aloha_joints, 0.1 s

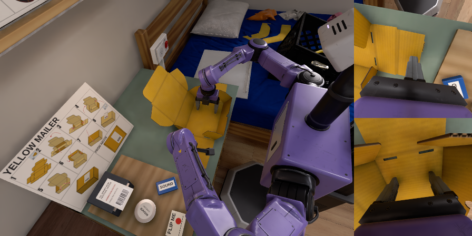R joints 93 41 96 112 -45 -119 14, 441 -106 15, 0 0 -100, -99 -13 0, 80. L joints 153 48 32 124 -28 -73 70, 402 183 33, -4 -21 -98, -8 98 -20, 0. Torso joints 552. Base. Camera 249 468 751, 33 -50 -80, -89 -44 -10
[2.675, 0.839, 0.566, 2.160, -0.488, -1.278, 1.215, 0.00, 1.614, 0.708, 1.681, 1.950, -0.784, -2.076, 0.253, 0.85, 0.552, 0.000, 0.000, 0.000]

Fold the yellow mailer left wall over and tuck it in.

[2.720, 0.757, 0.514, 2.173, -0.547, -1.364, 1.264, 0.00, 1.599, 0.713, 1.680, 1.959, -0.807, -2.063, 0.248, 0.85, 0.551, 0.000, 0.000, 0.000]
